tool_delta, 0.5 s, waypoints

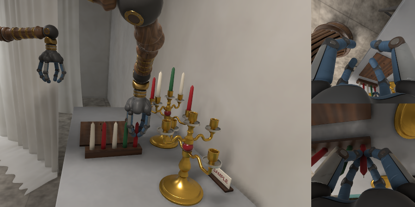R -54 364 859, 0 100 0, 86 0 -51, 13, tips 0 -15 179, 17 0 179, 0 18 180, -17 0 179. L -630 210 1194, 0 100 0, -5 0 100, 59, tips 0 40 179, 39 0 179, 0 -39 179, -39 0 179. Camera 468, 3 24 97, 99 -11 0

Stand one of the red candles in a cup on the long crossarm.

R494513449500500501487t500517490i479500486m500475485r522500486 L500500500500500500499t500501500i500500500m500500500r500500500
